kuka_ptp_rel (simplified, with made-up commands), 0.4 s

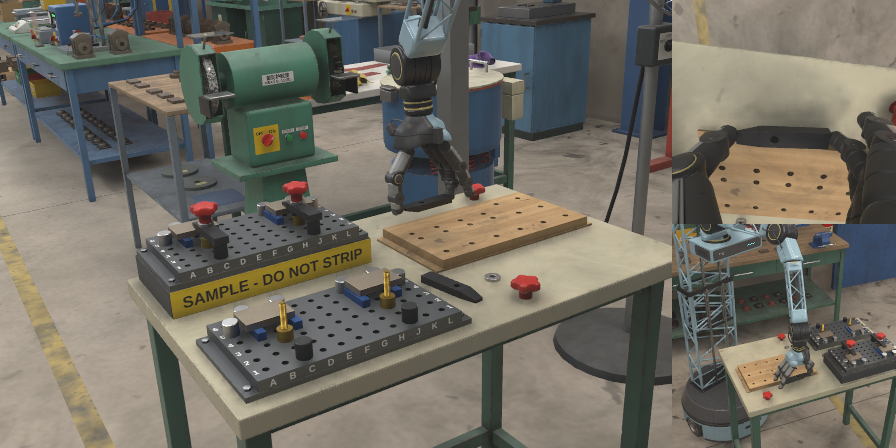R joints -5 80 -23 71 39 41 75, 804 -115 49, -8 3 -100, -31 -95 0, 117, tips 0 -72 176, 30 99 175, 0 68 178, -30 97 175. Torso joints 841. Camera -29 1169 570, 60 -72 -35, -78 -63 -6

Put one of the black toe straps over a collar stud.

PTP_REL {A1 0.14, A2 -5.27, A3 2.25, A4 10.13, A5 2.81, A6 -10.41, A7 -5.60}
GRIP(101.3)
SET_thumb({thumb_x 0.0, thumb_y 10.6, thumb_z -0.3})
SET_index({index_x 0.0, index_y -1.5, index_z 0.9})
SET_middle({middle_x 0.0, middle_y -15.1, middle_z -3.0})
SET_ring({ring_x 0.0, ring_y -1.5, ring_z 0.9})
